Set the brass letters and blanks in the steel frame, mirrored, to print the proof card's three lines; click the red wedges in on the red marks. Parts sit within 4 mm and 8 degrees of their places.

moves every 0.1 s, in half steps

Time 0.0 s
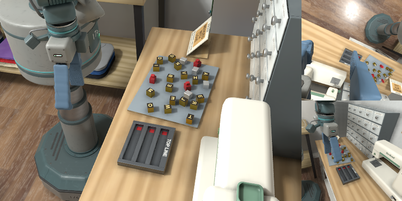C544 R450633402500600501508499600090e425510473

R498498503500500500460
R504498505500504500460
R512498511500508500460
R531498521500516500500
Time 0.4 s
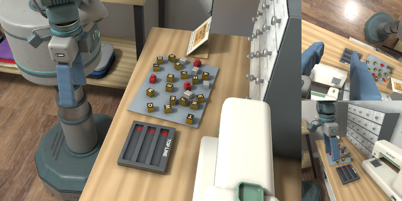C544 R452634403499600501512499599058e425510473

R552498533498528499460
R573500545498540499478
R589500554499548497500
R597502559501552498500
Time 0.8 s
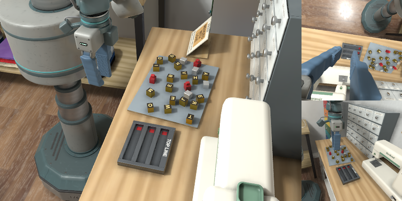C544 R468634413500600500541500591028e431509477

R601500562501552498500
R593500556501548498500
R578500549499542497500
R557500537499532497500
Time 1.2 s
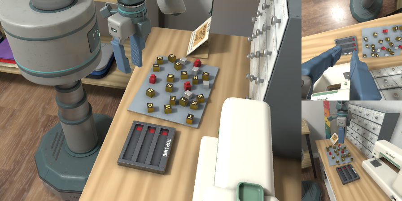C544 R486635424499600500569501572028e440510481

R536500525501520498500
R518498512501510498500
R505498506
hold
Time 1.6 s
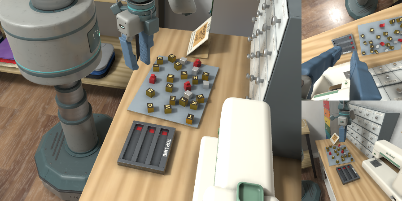C544 R490635426500600500574500567028e442510482

hold
R499496502
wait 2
R498494503
hold
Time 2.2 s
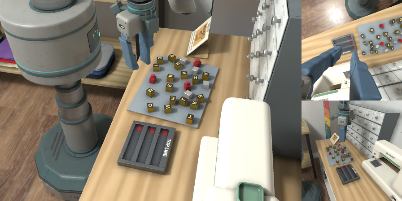C544 R490635426500600500574500568028e442510483

hold
hold
R503504509500510500500
R512514518500522500500
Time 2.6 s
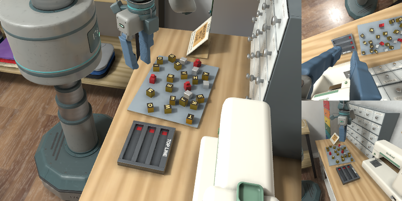C544 R490635427500600500575500566028e442510483

R523530533500538500500
R534546545500556500500
R548562562498574499500
R558572571499588497500
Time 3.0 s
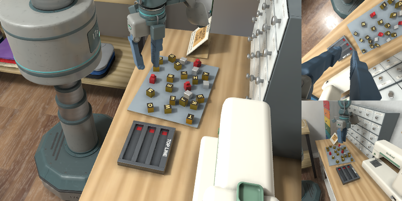C544 R497644435499600500595501532028e449513483

R562576576499594497500
R562578576501596498500
R562578576501596498500
R560578575499596497500
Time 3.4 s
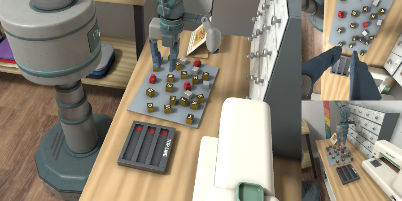C544 R510661451499600500593501464028e463521484

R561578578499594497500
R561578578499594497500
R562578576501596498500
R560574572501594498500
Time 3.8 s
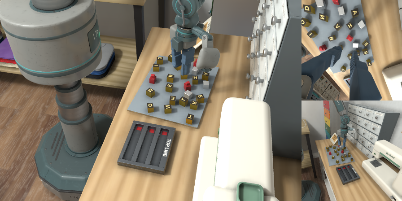C544 R523678467499600500549500413028e478533489

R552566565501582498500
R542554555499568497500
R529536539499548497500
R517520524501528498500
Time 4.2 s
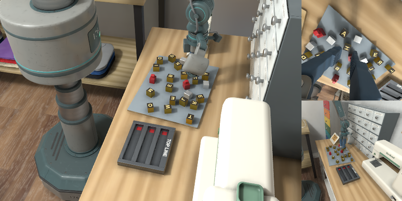C544 R532690478500600500500500400028e488543494

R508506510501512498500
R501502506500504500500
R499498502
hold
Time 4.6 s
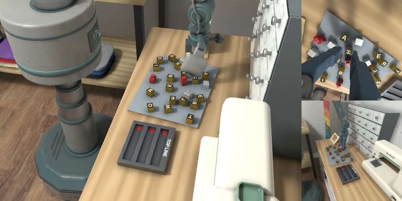C544 R533692479500600500494500400028e489544495

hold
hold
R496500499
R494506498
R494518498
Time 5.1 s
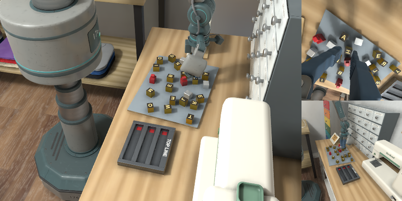C544 R533692479500600500495500400028e489544495

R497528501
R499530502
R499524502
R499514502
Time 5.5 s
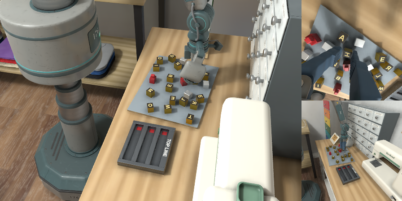C544 R533698479500600500495500400028e492549494

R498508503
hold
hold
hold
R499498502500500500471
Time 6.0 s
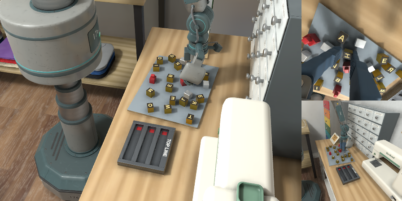C544 R533700479500600500495500400028e492550494

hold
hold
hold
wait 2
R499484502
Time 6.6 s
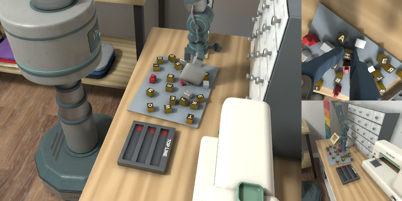C544 R533700479500600500495500400023e492550494

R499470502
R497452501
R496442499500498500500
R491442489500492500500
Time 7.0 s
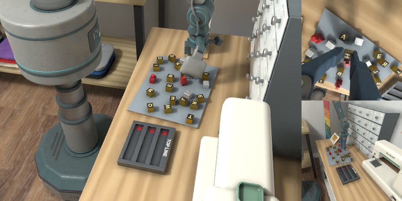C544 R533692479500600500495500400023e489544495

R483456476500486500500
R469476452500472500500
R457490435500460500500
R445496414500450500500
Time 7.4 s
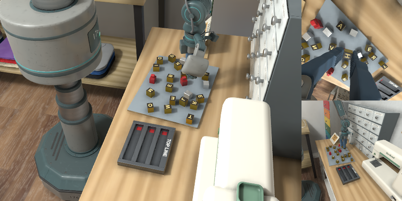C544 R527686470500600500515500401023e484539489

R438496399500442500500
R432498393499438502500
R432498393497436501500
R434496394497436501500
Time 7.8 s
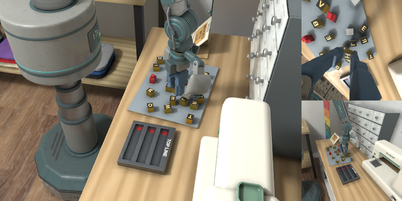C544 R514686448500600501555501417023e475539475

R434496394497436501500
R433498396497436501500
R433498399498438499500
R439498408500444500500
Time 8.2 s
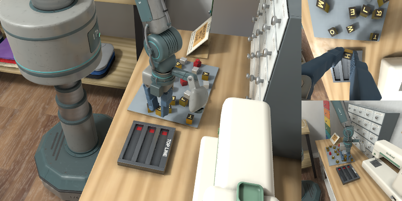C544 R501686425500600501587500450023e466541462

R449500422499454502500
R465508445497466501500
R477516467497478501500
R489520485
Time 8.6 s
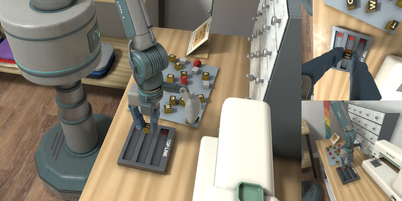C544 R494689412500600501597500475023e461545455

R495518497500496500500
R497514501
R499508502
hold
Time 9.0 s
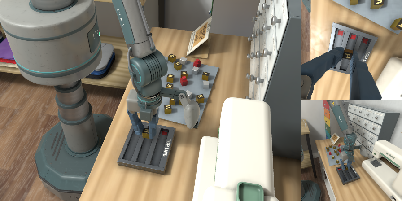C544 R493692412500600501597500477023e461548453

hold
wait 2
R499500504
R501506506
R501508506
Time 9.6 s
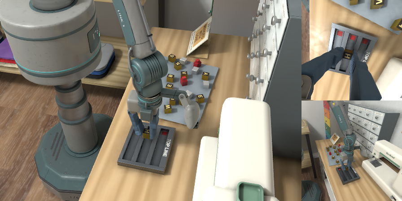C544 R493693412500600501597500476023e462549453

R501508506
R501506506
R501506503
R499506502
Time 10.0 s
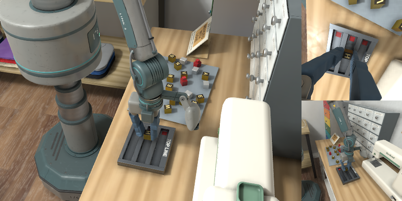C544 R494696413500600501597500477023e463550452

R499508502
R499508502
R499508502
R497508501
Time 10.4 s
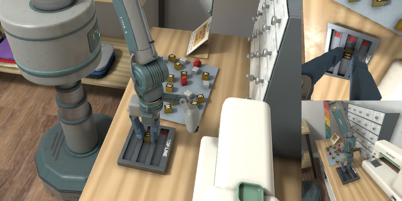C544 R494698413500600501597500476023e463552452

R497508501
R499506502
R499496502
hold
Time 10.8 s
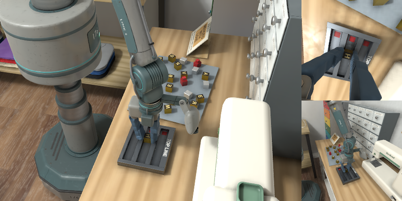C544 R494699412500600501597500477023e463553451

hold
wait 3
R498498503500500500510
R499498502498500499505
R501498503
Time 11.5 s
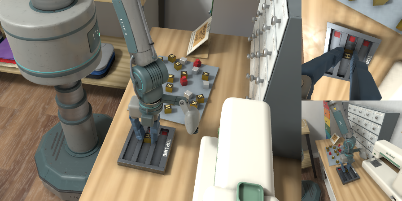C544 R494699412500600500597500477025e463553451

hold
hold
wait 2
R499488502
R499478502
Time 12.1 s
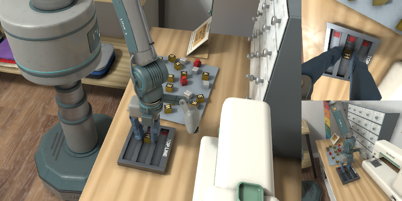C544 R494698412500600500597500477028e463552452

R499466502
R498460503
R503460507499490502500
R510470514499478502500
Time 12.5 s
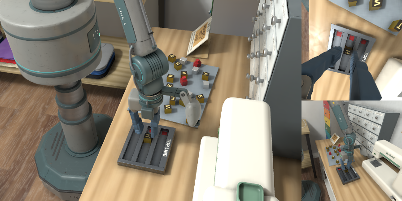C544 R494691413500600500598500479028e462547454

R524482526500458500500
R534492535502440501500
R548498547502422501500
R562498555500410500500
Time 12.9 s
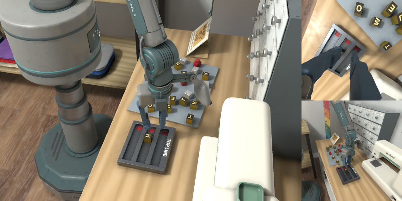C544 R501689419500600500598500520028e466545459

R573498560500406500500
R576500559500406500500
R572504554500414500500
R565508547501424498500
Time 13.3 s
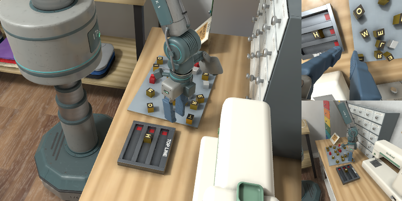C544 R517690431499600499564501577028e475547467

R550508534501442498500
R533510523501462498500
R517508511501480498500
R507504505
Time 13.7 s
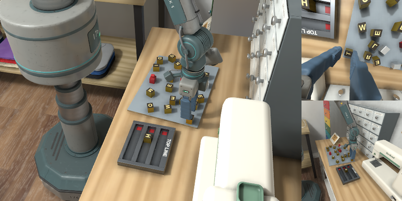C544 R525693436500600500537500593028e480551470

hold
hold
hold
R494500505
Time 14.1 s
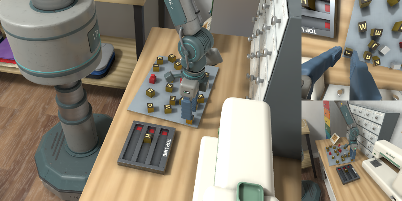C544 R525693436500600500537500593028e480551470

R490506510500502500500
R492512509
R495518507
R498522503
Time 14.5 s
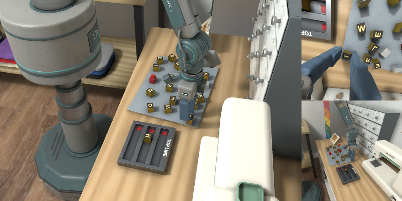C544 R524697438500600501538500593028e481552469

R499522502
R497514501
R496508499
hold
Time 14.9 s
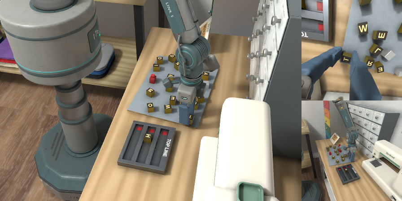C544 R524700437500600501538500593028e482555468

hold
hold
R499496502498500499472
hold
hold
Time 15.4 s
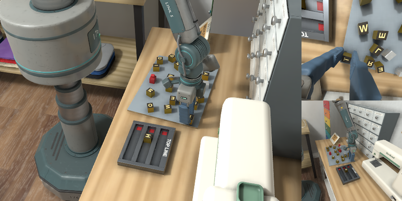C544 R524700437500600500538500593023e482555468

R499498502
hold
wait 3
R499486502
R499472502
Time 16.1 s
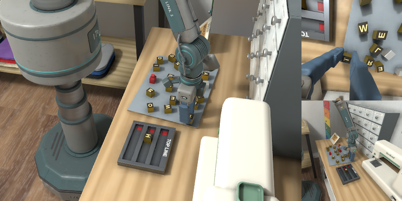C544 R524699437500600500538500593023e481555469

R498452503
R496442502
R490444493500488500500
R475458483501472503500
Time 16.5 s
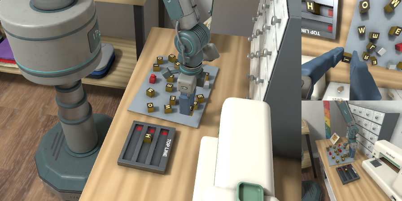C544 R522688436500600500532500595023e478547470

R457476468499448502500
R441490452500426500500
R424496438500404500500
R412496430499390502500
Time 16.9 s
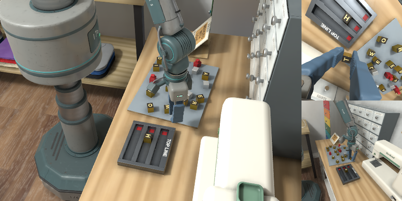C544 R510687425501600501474500597023e471544464

R407496427496382502500
R409498428498384503500
R418500436499396502500
R430504447499412502500
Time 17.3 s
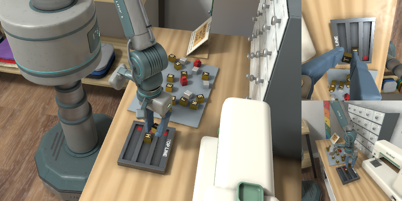C544 R492687410501600501413500549023e460544455

R449512461497434501500
R468520476497458501500
R483526489499480502500
R494528498
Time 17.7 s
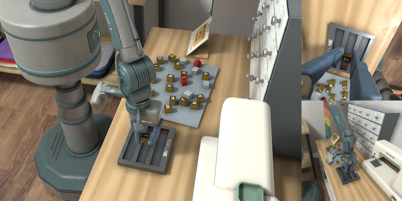C544 R486692405500600501403500524023e456548450

R499520502
R498512503498500499500
hold
hold
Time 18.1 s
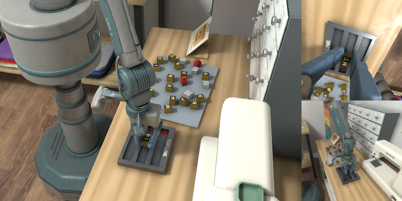C544 R486695406500600500403500524023e457550449

R499496502
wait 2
R499500504
R499502509
R499506509
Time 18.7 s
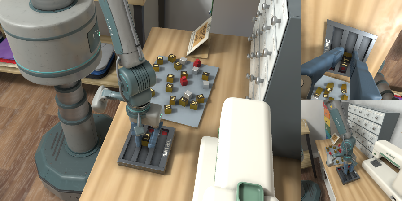C544 R486696406500600500403500524023e457551449

R499506504
R501508503
R499508504
R498508503
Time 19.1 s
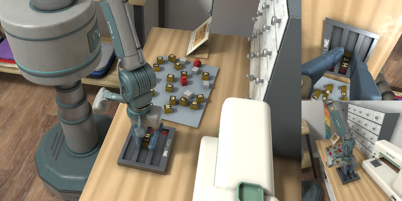C544 R486698407500600500403500524023e458552448

R499508502
R499506502
R499496502
hold
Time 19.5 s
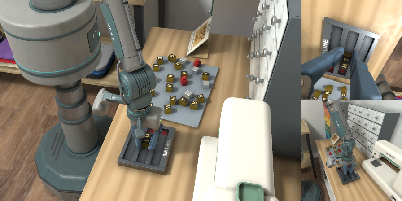C544 R486699407500600500403500524023e458553448

hold
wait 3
R499498502500500500510
R496498502500500500505
hold
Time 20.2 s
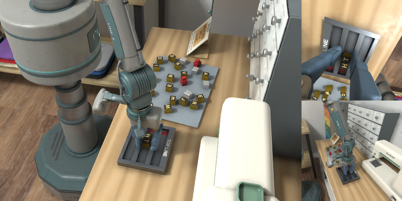C544 R486699407500600500403500524028e458553448

hold
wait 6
R498490503
R498480503
R499466502
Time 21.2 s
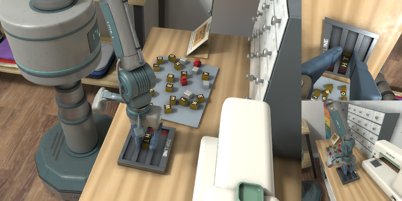C544 R486697407500600500403500524028e458551448

R499460504
R499462516500504500500
R500470536500508500500
R502482564500514500500
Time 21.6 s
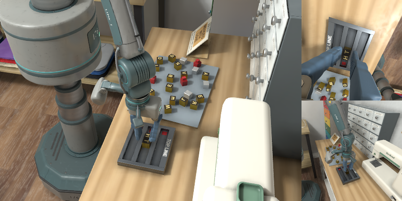C544 R486690410500600500404500527028e457545452

R506492591500520500500
R508496617500524500500
R508498634500528500500
R508498641501530498500
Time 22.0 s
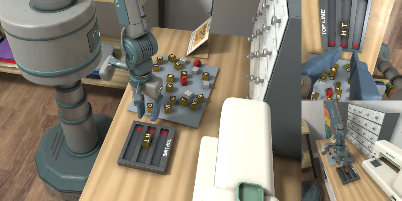C544 R487690433500600499410500543028e462538462

R508500641503530499500
R506504630503528499500
R504510614503524499500
R505512585503518499500
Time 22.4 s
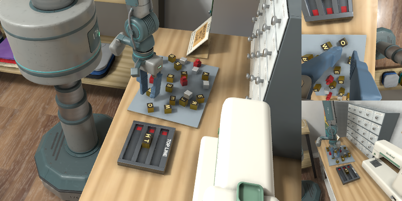C544 R488691459500600499421501561028e470534474

R504510558502512501500
R501508530
R498504513
R498502503501500498500
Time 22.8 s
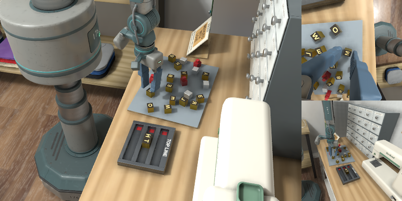C544 R489693467500600500424500565028e474535478

hold
hold
hold
R497500498
